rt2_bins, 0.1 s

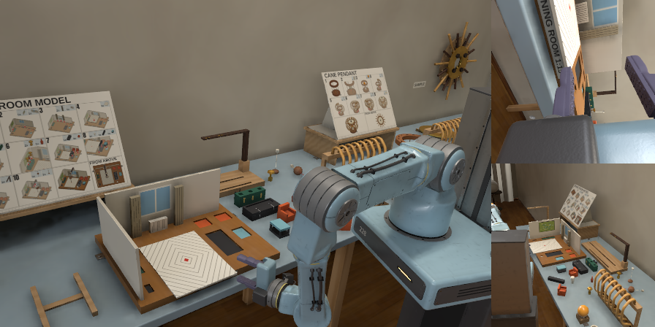R 516 -45 16, 63 -78 -6, 4 -4 100, 53. Base. Camera 794 753 702, -29 -87 -40, -96 29 7

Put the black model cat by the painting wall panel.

0 127 128 133 127 145 102 22 128 128 128
